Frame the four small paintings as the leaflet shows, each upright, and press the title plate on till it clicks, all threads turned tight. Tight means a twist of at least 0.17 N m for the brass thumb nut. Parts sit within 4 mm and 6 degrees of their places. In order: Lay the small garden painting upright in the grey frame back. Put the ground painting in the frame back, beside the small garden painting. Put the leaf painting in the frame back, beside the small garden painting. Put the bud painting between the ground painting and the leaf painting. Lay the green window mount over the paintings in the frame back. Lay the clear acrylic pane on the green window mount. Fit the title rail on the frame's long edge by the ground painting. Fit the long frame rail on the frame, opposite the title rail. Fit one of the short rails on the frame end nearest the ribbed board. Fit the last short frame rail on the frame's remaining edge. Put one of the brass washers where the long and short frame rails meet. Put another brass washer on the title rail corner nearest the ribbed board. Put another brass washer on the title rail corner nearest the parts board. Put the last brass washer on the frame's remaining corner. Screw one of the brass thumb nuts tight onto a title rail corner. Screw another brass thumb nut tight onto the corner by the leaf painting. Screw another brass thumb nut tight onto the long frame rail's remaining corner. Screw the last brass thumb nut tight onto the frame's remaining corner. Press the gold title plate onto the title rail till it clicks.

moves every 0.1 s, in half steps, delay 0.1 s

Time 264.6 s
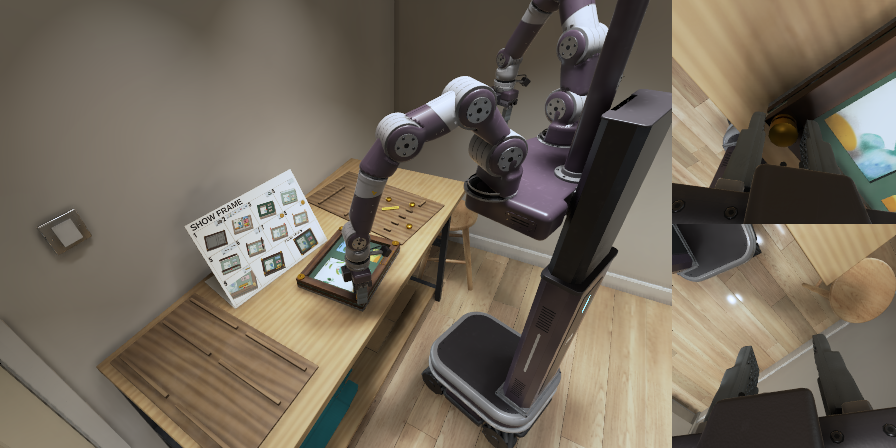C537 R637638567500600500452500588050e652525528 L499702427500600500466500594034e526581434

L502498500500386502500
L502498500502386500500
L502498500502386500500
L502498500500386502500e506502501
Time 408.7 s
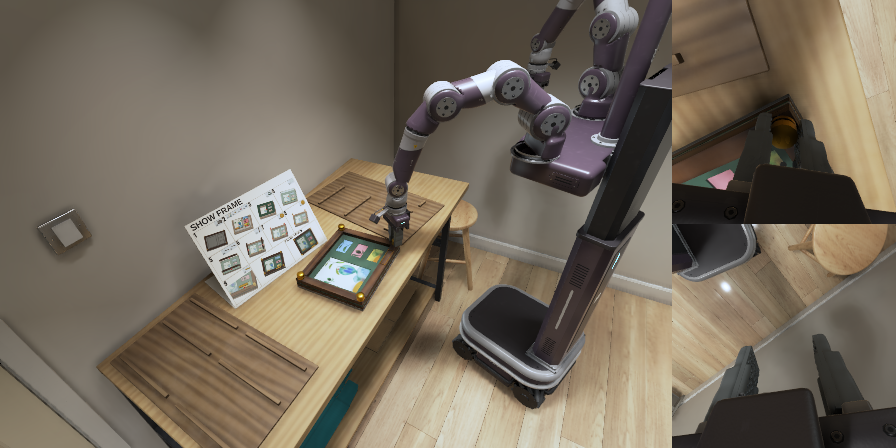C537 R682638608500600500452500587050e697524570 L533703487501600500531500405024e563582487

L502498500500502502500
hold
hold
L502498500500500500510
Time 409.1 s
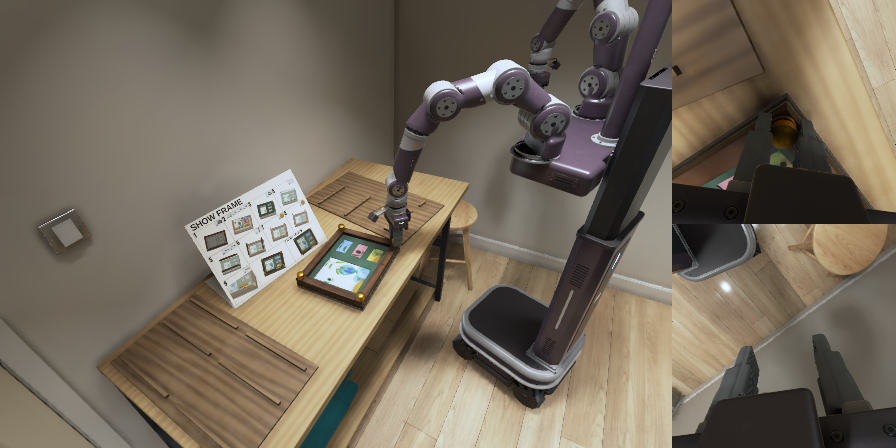C537 R682638608500600500452500587050e697524570 L533703487500600500525500403024e563582487

hold
hold
L502496500
L502496500500496500500
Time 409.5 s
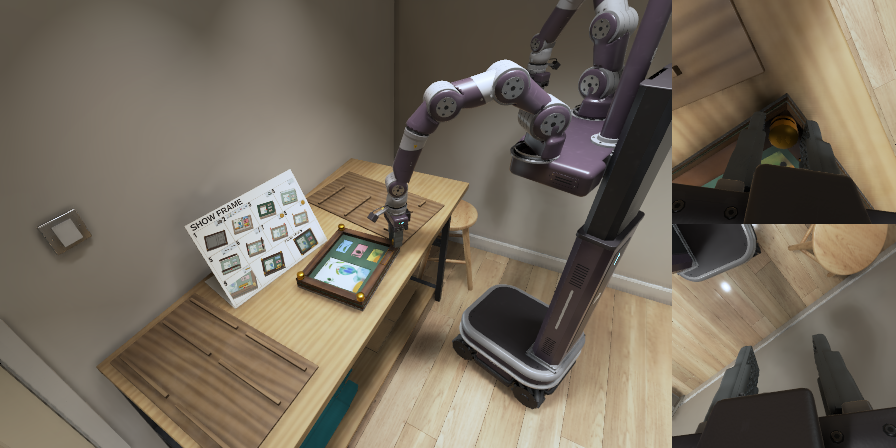C537 R682638608500600500452500588050e697524570 L533703487500600500525500403034e563582487

L502498500500478500500
L502498500500454500500
L502498500500426500500
L502498500500404500500
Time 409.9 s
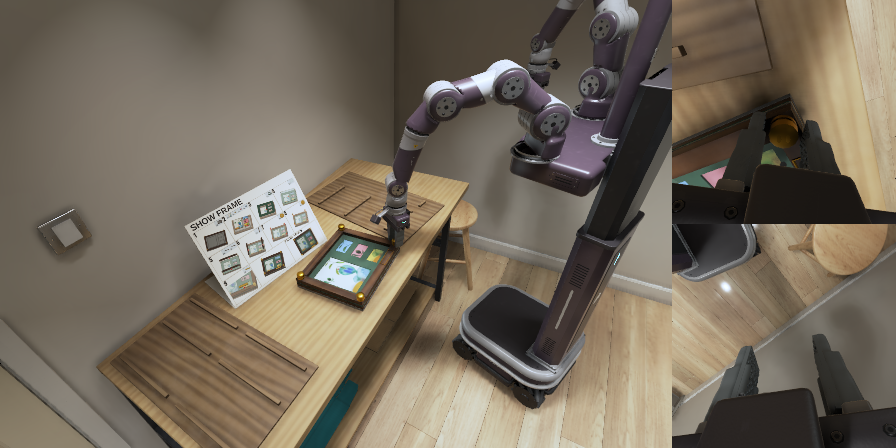C537 R682638608500600500452500588050e697524570 L533703487500600500542500409034e563582487

L502498500500394500500
L502498500500394500500
L502498500500394500500
L502498500500394502500
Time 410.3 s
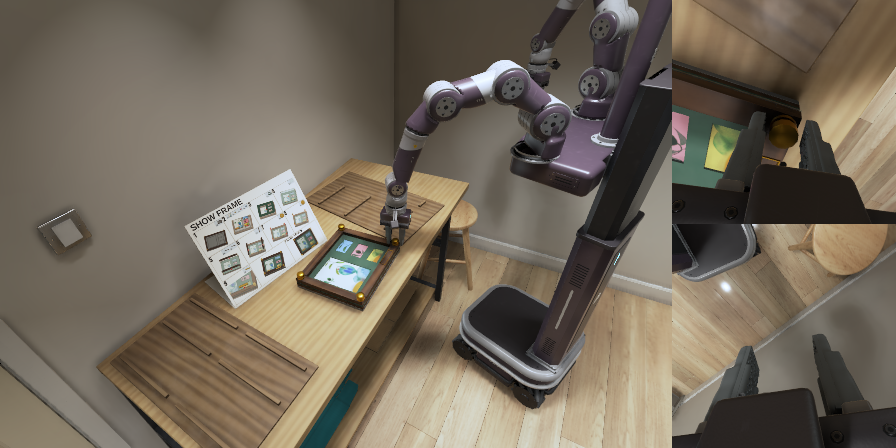C537 R682638608500600500452500588050e697524570 L533703487500600500597500475034e563582487

L502498500500394502500
L504496499502394500500
L504496497502394500500
L502498498500394500500
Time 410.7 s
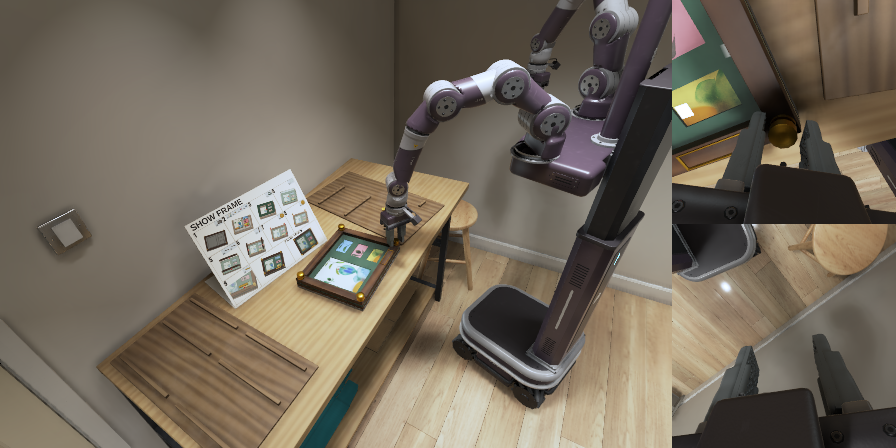C537 R682638608500600500452500588050e697524570 L533703487500600500584500554034e563582487

L502498500500394500500
L502498500502394500500
L502498500502394500500
L502498500500394500500
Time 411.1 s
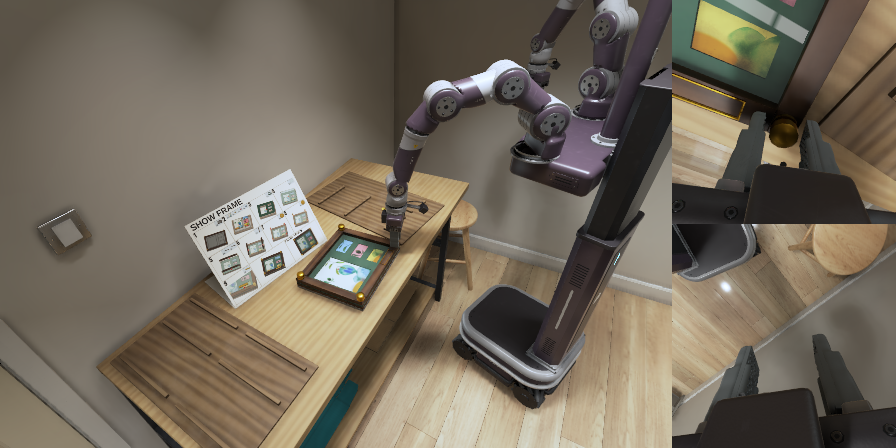C537 R682638608500600500452500588050e697524570 L533703486500600500518500598034e563582487

L502498500500394500500
L502498500500394502500
L502498500500394502500
L502498500502396500500
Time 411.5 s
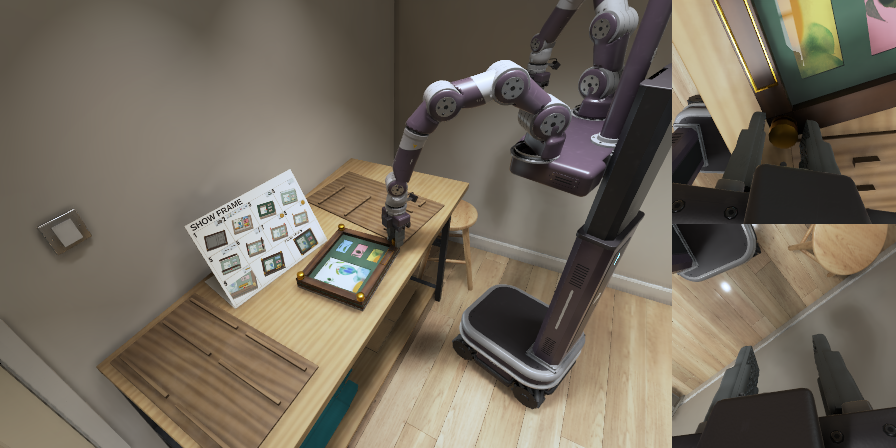C537 R682638608500600500452500588050e697524570 L533703486500600499441501580034e563582487

L502498500502412500500
L502498500500434502500
L502498500500462502500
hold
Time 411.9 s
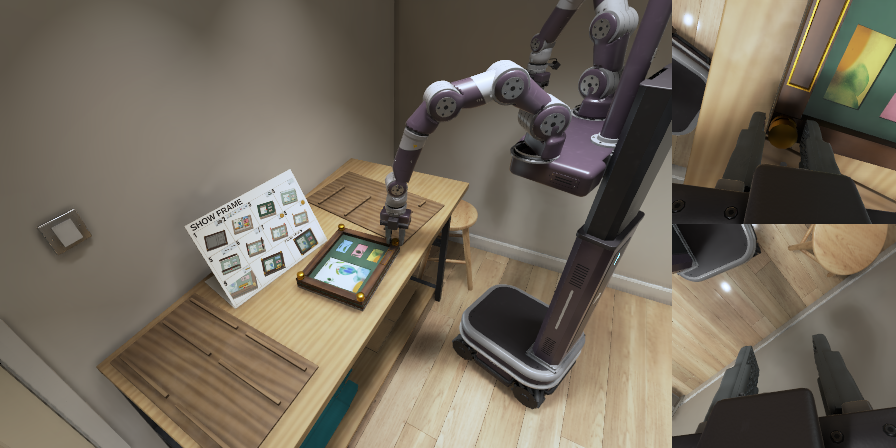C537 R682638608500600500452500588050e697524570 L533703486500600500406500533034e563582487

hold
L504496499500502500482
hold
L502498500500500500500
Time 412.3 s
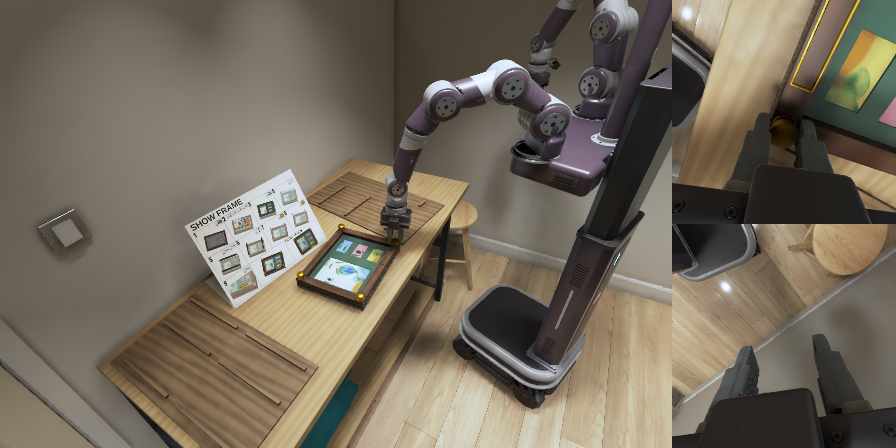C537 R682638608500600500452500588050e697524570 L533703486500600500405500531024e563582487

hold
L502498500500504500500
L502498500500524500500
L502498500500548500500
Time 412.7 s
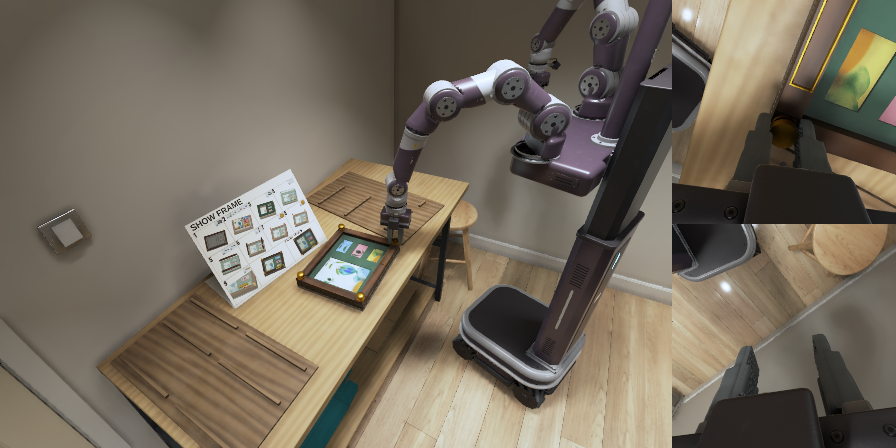C537 R682638608500600500452500588050e697524570 L533703486500600500406500534024e563582487

L502498500500576500500
L502498500498598500500
L502498500498606500500
L502498500500608500500
